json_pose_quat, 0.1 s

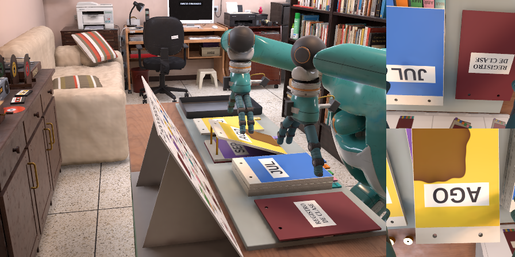R 503 -25 105, 0 0 -100, 11 99 0, 126, tips 0 -92 135, 12 90 136, -12 90 136. L 469 264 112, 0 1 -100, 10 99 1, 126, tips 0 92 135, 12 -90 136, -12 -90 136. Base. Camera 932 1011 488, -26 -90 -34, -96 27 0
{"right": {"position": [0.503, -0.025, 0.105], "rotation": [0.001, -0.057, -0.998, 0.001], "gripper": 0.126, "thumb": [0.000, -0.092, 0.135], "index": [0.012, 0.090, 0.136], "middle": [-0.012, 0.090, 0.136]}, "left": {"position": [0.469, 0.264, 0.112], "rotation": [0.002, -0.051, -0.999, -0.004], "gripper": 0.126, "thumb": [0.000, 0.092, 0.135], "index": [0.012, -0.090, 0.136], "middle": [-0.012, -0.090, 0.136]}, "base": [0.000, 0.000, 0.000]}

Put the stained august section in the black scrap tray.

{"right": {"position": [0.503, -0.025, 0.102]}}
